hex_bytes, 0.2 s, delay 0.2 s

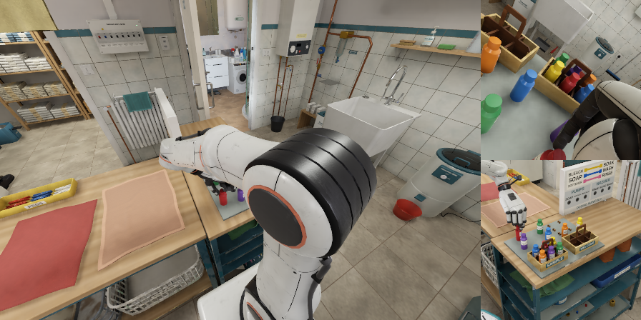R -77 567 468, 1 100 -1, 89 0 46, 8, tips 21 44 177, 22 85 179, 9 62 105, -14 57 94, -30 55 84. Base. Camera 670, 0 65 76, 100 0 0

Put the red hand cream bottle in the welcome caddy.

80E80A77C7FE7FD7E4FFF8018647E080B7AA7E78007F37DA8008007E680C80D7E2800800800
